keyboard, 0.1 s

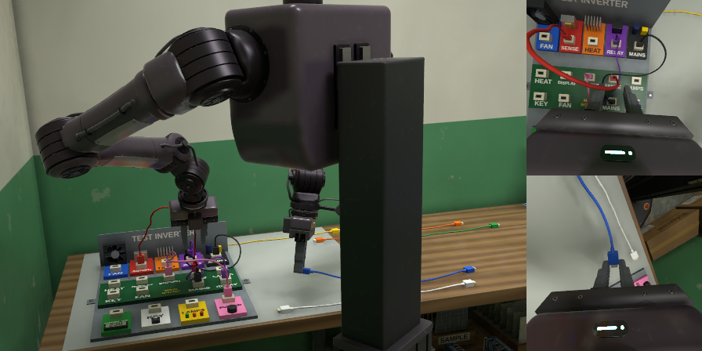R 60 520 1267, -14 97 -18, -19 -20 -96, 17. L -193 472 1359, -10 88 47, 98 0 21, 34. Base. Camera 1442, -1 23 97, 100 5 0

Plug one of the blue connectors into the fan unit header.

R> a5 r9 w3 k4 e7 x17 L> d4 r15 s4 e2
